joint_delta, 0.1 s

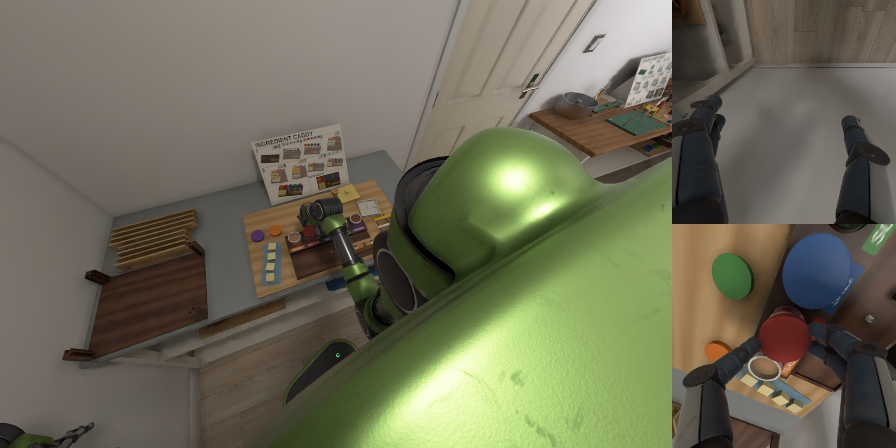R joints 21 -2 109 22 -65 152, 520 -333 94, 13 3 -99, -99 -11 -13, 50, tips 0 -33 144, 12 33 146, -12 33 146. L joints 35 10 96 -39 -111 -75, 407 530 84, 11 8 -99, -86 50 -6, 126, tips 0 75 145, 12 -74 147, -12 -74 147. Torso joints 676. Base. Head -45 55. Camera 84 -50 871, 40 -40 -82, -70 -71 0

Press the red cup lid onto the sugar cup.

R496511483491494506485t500531489i500473492m500473492
